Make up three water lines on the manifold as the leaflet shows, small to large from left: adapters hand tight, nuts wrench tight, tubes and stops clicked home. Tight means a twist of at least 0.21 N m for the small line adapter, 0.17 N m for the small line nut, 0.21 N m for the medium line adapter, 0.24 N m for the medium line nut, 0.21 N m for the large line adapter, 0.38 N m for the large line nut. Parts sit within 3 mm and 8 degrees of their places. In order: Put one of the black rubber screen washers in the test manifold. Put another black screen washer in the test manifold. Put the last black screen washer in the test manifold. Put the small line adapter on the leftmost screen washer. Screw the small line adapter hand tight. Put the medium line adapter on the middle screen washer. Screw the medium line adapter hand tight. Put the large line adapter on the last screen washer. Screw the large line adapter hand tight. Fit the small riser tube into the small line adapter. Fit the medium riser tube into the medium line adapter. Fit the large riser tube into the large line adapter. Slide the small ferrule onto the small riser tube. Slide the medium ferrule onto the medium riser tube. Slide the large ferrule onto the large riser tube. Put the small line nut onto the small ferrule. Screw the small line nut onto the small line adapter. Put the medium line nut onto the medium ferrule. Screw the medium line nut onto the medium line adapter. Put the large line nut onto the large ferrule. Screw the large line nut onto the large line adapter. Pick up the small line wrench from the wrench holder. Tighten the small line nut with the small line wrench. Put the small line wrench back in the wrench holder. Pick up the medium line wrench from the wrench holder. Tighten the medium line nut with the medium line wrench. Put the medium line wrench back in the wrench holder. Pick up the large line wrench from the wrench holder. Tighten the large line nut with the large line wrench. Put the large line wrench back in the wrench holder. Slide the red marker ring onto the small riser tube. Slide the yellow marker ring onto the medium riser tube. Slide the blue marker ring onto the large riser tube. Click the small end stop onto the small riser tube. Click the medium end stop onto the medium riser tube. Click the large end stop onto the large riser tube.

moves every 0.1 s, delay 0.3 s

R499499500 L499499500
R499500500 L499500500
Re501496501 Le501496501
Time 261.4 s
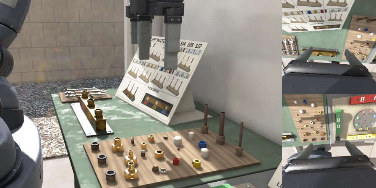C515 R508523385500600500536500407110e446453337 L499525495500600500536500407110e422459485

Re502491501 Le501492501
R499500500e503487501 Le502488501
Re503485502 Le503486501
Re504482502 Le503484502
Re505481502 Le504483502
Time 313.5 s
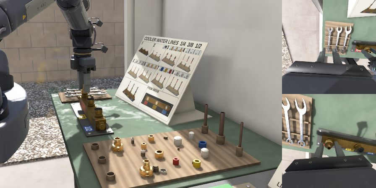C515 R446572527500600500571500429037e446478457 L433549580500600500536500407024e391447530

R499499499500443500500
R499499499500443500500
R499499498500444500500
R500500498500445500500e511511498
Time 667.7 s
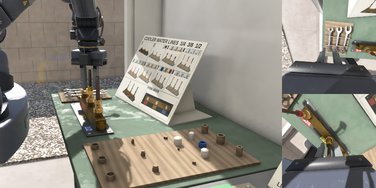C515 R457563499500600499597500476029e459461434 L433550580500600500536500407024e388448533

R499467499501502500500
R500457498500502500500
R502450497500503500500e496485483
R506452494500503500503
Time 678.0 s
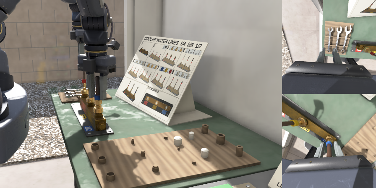C515 R467564471500600500588500452033e463451414 L433550580500600500536500407024e388448533

R500491499500501500500
R500480499
R499465499500501500500
R499452499500501500500
R500447499500502500500e488486476
R504450498500502500494e491489478
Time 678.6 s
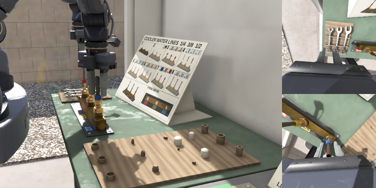C515 R467560471500600500587500451033e462450412 L433550581500600500536500407024e388448533

R520473492500502500500
R537499487500502500500
R546520484500503500500
R546526484500502500500
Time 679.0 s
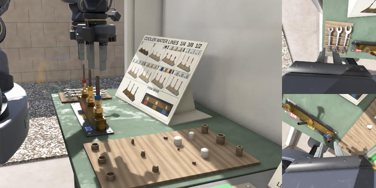C515 R468539471500600500586500449033e457443403 L433550580500600500536500407024e388448533

R546528484500502500500
R546528484
R545528484500502499500
R544527484500502499500
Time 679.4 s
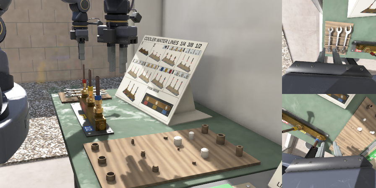C515 R486544466500600500584500446027e464447401 L433550580500600500536500407024e388448533

R545528484500502500500
R545528484
R545528484500502499500
R546528484
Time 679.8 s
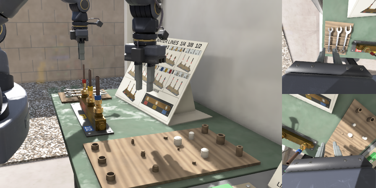C515 R505556460500600500583500444027e474456401 L433550580500600500536500407024e388448533

R544528485501502499500
R539528486
R525524491500501499500
R511519496
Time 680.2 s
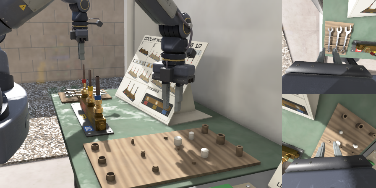C515 R525568454499600499581500442027e483468402 L433550580500600500536500407024e388448533

R502510499
hold
hold
hold
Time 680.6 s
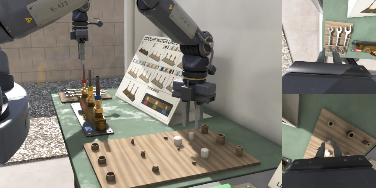C515 R537579450500600500580500441027e489479403 L433550580500600500536500407024e388448533

R499504499
R500509500
R500512500
R499511500
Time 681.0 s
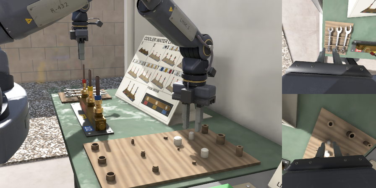C515 R537580450500600500580500441027e489480403 L433550580500600500536500407024e388448533

hold
R499501499
hold
R500500499500500500483
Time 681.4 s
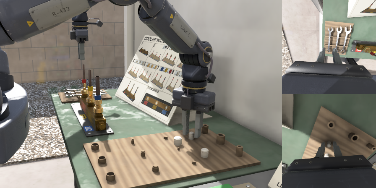C515 R537585450500600499580500441027e490483404 L433550580500600500536500407024e388448533

hold
R499499499
hold
hold
hold
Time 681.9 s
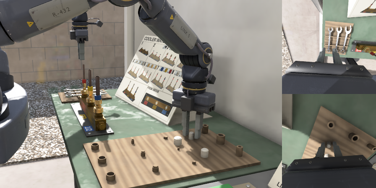C515 R537585450500600499580500441027e491483404 L433550580500600500536500407024e388448533

hold
hold
R499499499501500500495
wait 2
R500500499
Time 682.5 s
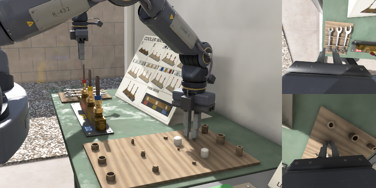C515 R537585450500600499580500441014e490483404 L433550580500600500536500407024e388448533

hold
R499495499
R499487500
R494476504
R486465510
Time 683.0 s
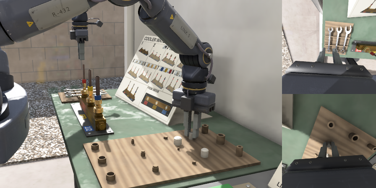C515 R537585450500600500580500441014e491483404 L433550580500600500536500407024e388448533

R477462519e487476503
R468471526e487480509
R462478531e486482514
R460482533
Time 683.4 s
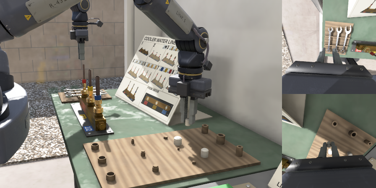C515 R534574453501600500580500440014e488476404 L433550580500600500536500407024e388448533

R459483534
R459483533
R459482533
R460483533
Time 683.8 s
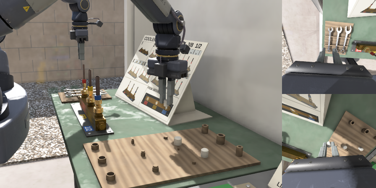C515 R517565467500600500580500441014e481468408 L433550580500600500536500407024e388448533

R459483534
R459483533
R459483533
R459483533
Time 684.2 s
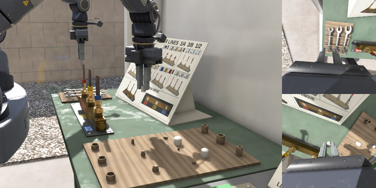C515 R500557481500600500580500440014e474462416 L433550580500600500536500407024e388448533

R460483533
R461483533
R460483533
R460483533e483505524
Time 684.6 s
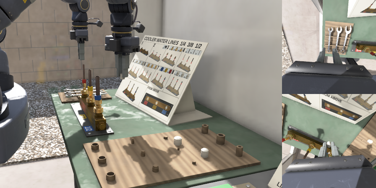C515 R483550496500600500580500440014e466459425 L433550580500600500536500407024e388448533

R459482533
R459483533
R460484533
R462485532
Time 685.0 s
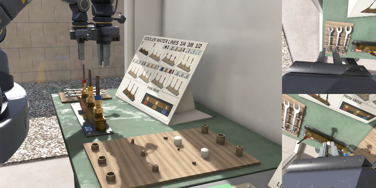C515 R465543511500600500580500440014e457459435 L433550580500600500536500407024e388448533

R469493525
R481505514
R493510505
R498505500
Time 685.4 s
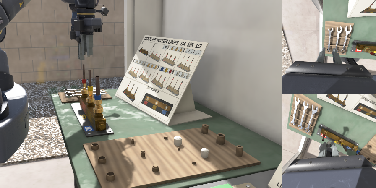C515 R449537525500600500580500441014e447463446 L433550581500600500536500407024e388448533

hold
hold
hold
hold
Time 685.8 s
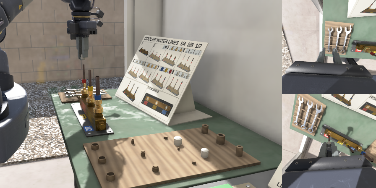C515 R446540527500600500580500441014e444466450 L433550580500600500536500407024e388448533

hold
R500499498
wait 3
R499503499
R499507499
R500509498
R500509498
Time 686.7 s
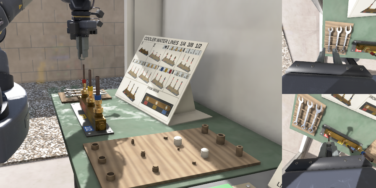C515 R446540527500600500580500441014e444466450 L433550580500600500536500407024e388448533

R499508498
R499507499
R500508499
R500509499
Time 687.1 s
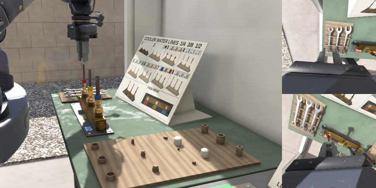C515 R446544527500600500580500441014e444467450 L433550580500600500536500407024e388448533

R499508498
R499506498
hold
hold
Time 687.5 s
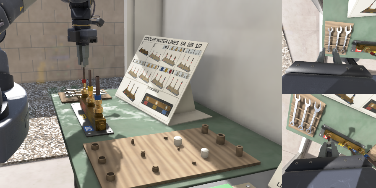C515 R446548527500600500580500441014e445468451 L433550580500600500536500407024e388448533

R499500499
R499498498
R499498498
hold
hold
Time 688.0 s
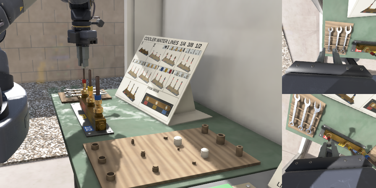C515 R446548527500600500580500441014e445468451 L433550580500600500536500407024e388448533

hold
R500498499
R500497499
R499499499
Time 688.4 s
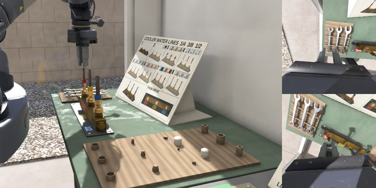C515 R446548527500600500580500441014e445468451 L433550580500600500536500407024e388448533

R499502499
R499504498
R500503498
R500503498
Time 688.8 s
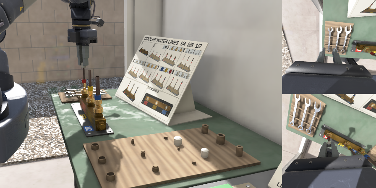C515 R446548527500600500580500441014e445468451 L433550580500600500536500407024e388448533

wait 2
R499501499
R499499498
R499498498
hold
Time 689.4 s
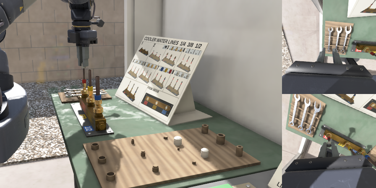C515 R446548527500600500580500441014e445468451 L433550580500600500536500407024e388448533

hold
R499500499
R500501499500500500514
R500501498500500500513
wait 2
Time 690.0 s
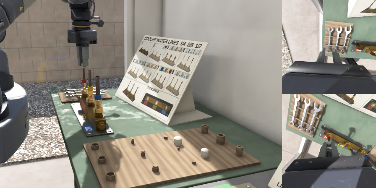C515 R446548527500600500580500441014e445468451 L433550580500600500536500407024e388448533

R499500499
hold
hold
hold
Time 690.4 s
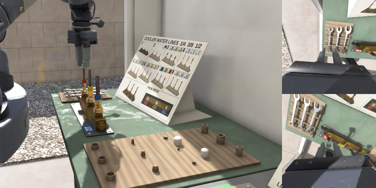C515 R446549527500600500580500441027e445468451 L433550581500600500536500407024e388448533

R500491498
R502482496500501500503
R509474487
R518472476
R527482465
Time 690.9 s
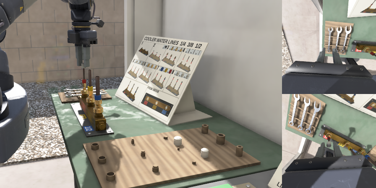C515 R446548527500600500580500441027e445468451 L433550581500600500536500407024e388448533

R531497459500501500500
R534505457e523487467
R534506456e523490467
R534506456
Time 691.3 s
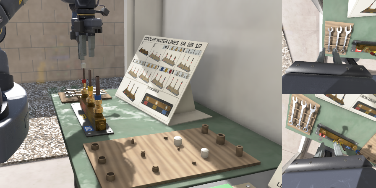C515 R453538518500600500580500440030e449460442 L433550580500600500536500407024e388448533

R534505456500501500500
R534506456
R533506457499501500500
R534506456
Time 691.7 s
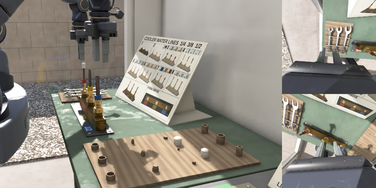C515 R468540500500600500579500439030e458454427 L433550580500600500536500407024e388448533

R533505457
R534506457500501500500
R534507457
R534509458
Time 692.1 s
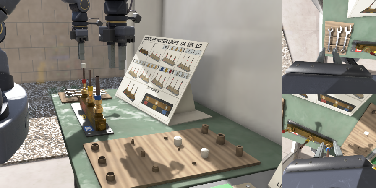C515 R483543482500600500579500438030e463451414 L433550580500600500536500407024e388448533

R535511458
R534514460500501500500
R534517461
R535520463
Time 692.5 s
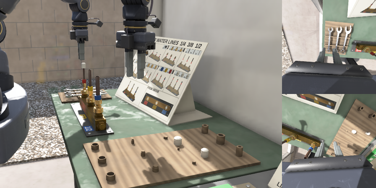C515 R498547464500600500578500437030e468451402 L433550580500600500536500407024e388448533

R535522464
R534524465500501499500
R534526467e519521487
R534527466500501500500
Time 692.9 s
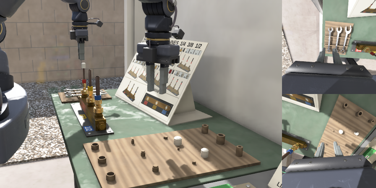C515 R514554448499600500578500437030e473455394 L433550580500600500536500407024e388448533

R534527468500501500500
R532528469
R529528472
R518524481
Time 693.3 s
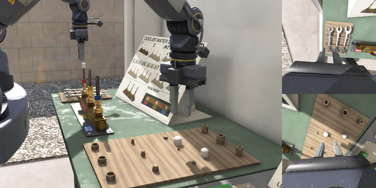C515 R529565434499600500577500436030e481463389 L433550580500600500536500407024e388448533

R508518491
R501509498
hold
R499500500
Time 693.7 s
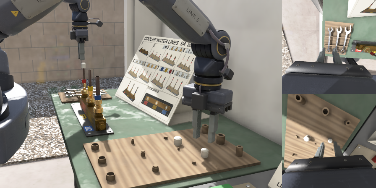C515 R541577423499600500576501436030e488474386 L433550580500600500536500407024e388448533

hold
hold
hold
hold
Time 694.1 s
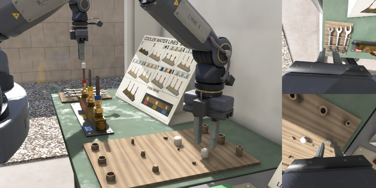C515 R541580422500600500576500436030e489475386 L433550580500600500536500407024e388448533

R499499500
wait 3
R499504499
R499509499
R500512499
R500511500
R499507500
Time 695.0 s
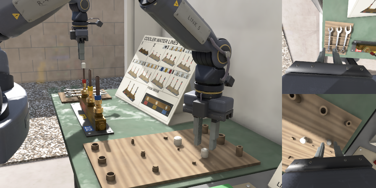C515 R541581423500600500576500436030e489476386 L433550580500600500536500407024e388448533

hold
hold
R499499499500500500482
hold
